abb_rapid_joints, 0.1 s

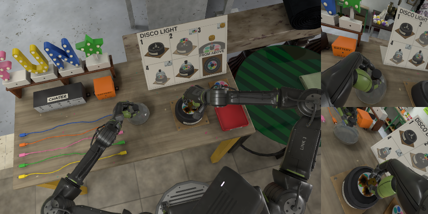R joints 115 34 -117 108 78 -44 49, 503 -59 99, 1 -1 -100, 83 56 0, 15, tips 16 33 124, 24 63 125, 5 63 125, -10 42 56, -22 42 51. L joints 65 67 -73 112 56 -30 92, 544 192 93, 22 -76 -61, -96 -28 0, 10, tips 16 -29 124, 16 -63 126, 6 -45 63, -10 -43 56, -22 -42 51. Torso joints 372. Base. Camera 81 135 1084, 41 -5 -91, -21 -98 -4
T_ROB_R: MoveAbsJ [114.9,33.6,-116.9,107.9,77.6,-44.0,48.6], vmax, fine, tool0;
T_ROB_R: g_MoveTo 15.0;
T_ROB_R: Set_thumb [16.1,32.7,124.0];
T_ROB_R: Set_index [24.5,62.7,124.9];
T_ROB_R: Set_middle [5.3,62.7,125.2];
T_ROB_R: Set_ring [-10.2,42.2,56.2];
T_ROB_R: Set_little [-21.9,41.9,51.0];
T_ROB_L: MoveAbsJ [65.0,67.4,-72.7,111.9,55.6,-30.0,92.3], vmax, fine, tool0;
T_ROB_L: g_MoveTo 9.9;
T_ROB_L: Set_thumb [16.1,-29.1,124.0];
T_ROB_L: Set_index [15.8,-63.2,125.7];
T_ROB_L: Set_middle [6.5,-44.9,62.9];
T_ROB_L: Set_ring [-10.1,-43.1,55.8];
T_ROB_L: Set_little [-22.0,-42.0,51.0];
Set_torso [372.1];
Set_base [0.0,0.0,0.0];

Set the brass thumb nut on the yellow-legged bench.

T_ROB_R: MoveAbsJ [111.1,36.3,-113.2,102.9,93.5,-40.0,17.0], vmax, fine, tool0;
T_ROB_R: g_MoveTo 0.1;
T_ROB_R: Set_thumb [16.8,53.2,116.3];
T_ROB_R: Set_index [22.7,55.0,122.6];
T_ROB_R: Set_middle [6.0,52.8,120.9];
T_ROB_R: Set_ring [-10.7,42.6,55.7];
T_ROB_R: Set_little [-21.4,41.7,51.1];
T_ROB_L: MoveAbsJ [65.0,67.4,-72.7,111.9,55.6,-30.1,92.3], vmax, fine, tool0;
T_ROB_L: g_MoveTo 0.0;
T_ROB_L: Set_thumb [17.4,-40.2,121.0];
T_ROB_L: Set_index [17.2,-52.8,122.6];
T_ROB_L: Set_middle [6.4,-44.9,63.0];
T_ROB_L: Set_ring [-10.2,-43.4,55.5];
T_ROB_L: Set_little [-21.6,-42.0,51.2];
